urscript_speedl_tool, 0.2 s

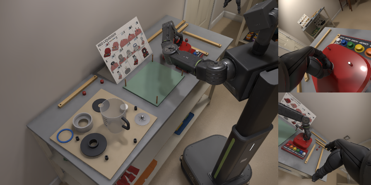R 543 765 1361, 0 100 0, -69 0 72, 81, tips 13 -10 103, 18 89 104, 3 90 105, -11 90 102, -24 88 86. L 260 1089 1451, -1 100 -1, -77 -1 -64, 23, tips 13 -22 104, 20 -59 106, 5 -58 105, -8 -34 50, -18 -34 45. Base. Camera 2051, -1 74 67, 100 1 0

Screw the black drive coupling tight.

speedl(in_tool([0.000, 0.000, 0.000, 0.00, 0.00, 0.00]), a=5) # right
rq_move(0) # right
set_thumb([0.000, 0.000, 0.000]) # right
set_index([0.000, 0.000, 0.000]) # right
set_middle([0.000, 0.000, 0.000]) # right
set_ring([0.000, 0.000, 0.000]) # right
set_little([0.000, 0.000, 0.000]) # right
speedl(in_tool([0.000, 0.000, 0.000, 0.00, -0.02, 0.12]), a=5) # left
rq_move(227) # left
set_thumb([-0.002, 0.022, 0.008]) # left
set_index([0.003, -0.012, 0.005]) # left
set_middle([0.000, -0.012, 0.005]) # left
set_ring([0.000, -0.003, -0.006]) # left
set_little([-0.001, 0.000, -0.007]) # left
set_base([0.000, 0.000, 0.00])
